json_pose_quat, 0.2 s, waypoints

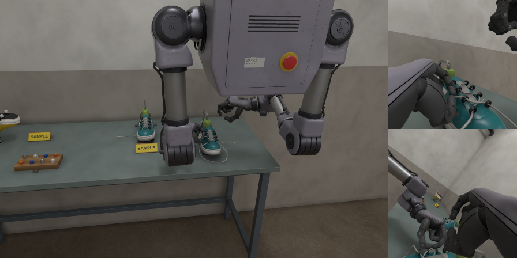R 378 -30 1002, 17 62 -77, 24 73 64, 6, tips 16 32 108, 22 62 109, 5 44 74, -11 40 66, -27 38 59. L 427 35 883, 23 -79 -57, -86 11 -50, 0, tips 15 -39 107, 21 -50 109, 5 -44 65, -12 -41 57, -27 -38 53. Base. Camera -737 297 1496, 89 -16 -43, -17 -99 3
{"right": {"position": [0.378, -0.030, 1.002], "rotation": [0.039, 0.141, 0.930, 0.337], "gripper": 0.006, "thumb": [0.016, 0.032, 0.108], "index": [0.022, 0.062, 0.109], "middle": [0.005, 0.044, 0.074], "ring": [-0.011, 0.040, 0.066], "little": [-0.027, 0.038, 0.059]}, "left": {"position": [0.427, 0.035, 0.883], "rotation": [0.143, 0.498, -0.733, 0.442], "gripper": 0.000, "thumb": [0.015, -0.039, 0.107], "index": [0.021, -0.050, 0.109], "middle": [0.005, -0.044, 0.065], "ring": [-0.012, -0.041, 0.057], "little": [-0.027, -0.038, 0.053]}, "base": [0.000, 0.000, 0.000]}

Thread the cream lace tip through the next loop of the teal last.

{"right": {"position": [0.379, -0.029, 1.000], "rotation": [0.045, 0.139, 0.928, 0.344], "gripper": 0.005, "thumb": [0.016, 0.034, 0.107], "index": [0.022, 0.059, 0.108], "middle": [0.005, 0.044, 0.073], "ring": [-0.012, 0.040, 0.066], "little": [-0.027, 0.038, 0.058]}, "left": {"position": [0.427, 0.034, 0.895], "rotation": [0.117, 0.432, -0.756, 0.478], "thumb": [0.016, -0.042, 0.106], "index": [0.021, -0.047, 0.108], "middle": [0.005, -0.045, 0.064], "ring": [-0.012, -0.042, 0.057], "little": [-0.027, -0.039, 0.052]}}
